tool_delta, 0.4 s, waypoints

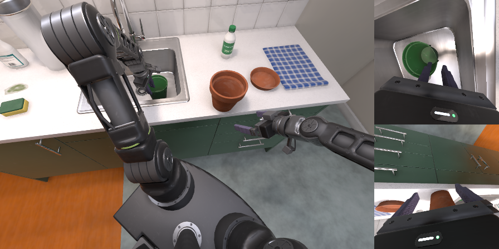R 254 588 337, -35 76 56, -85 0 -53, 110. L -190 673 578, 6 98 20, -30 21 -93, 31. Camera 1562, 0 88 48, 100 0 0

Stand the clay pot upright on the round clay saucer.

R500500500 L522497420501508531510
